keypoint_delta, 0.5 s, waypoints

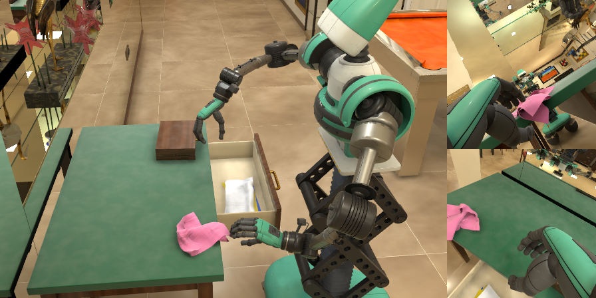R -41 819 1386, 15 95 -28, -96 8 -26, 47, tips 15 16 124, 21 78 125, 4 78 125, -13 79 122, -27 80 109. L 50 996 1080, -83 52 18, 51 85 -9, 47, tips 15 -16 124, 21 -78 125, 4 -78 125, -13 -78 122, -28 -81 109. Base. Camera 1806, 0 53 85, 100 0 0

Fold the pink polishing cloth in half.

R500500500505499501496500499t500500500i500500500m500499500r500500500l500500500 L492518499477470515498469516t500500500i500500500m500500500r500500500l500500500 B500500500
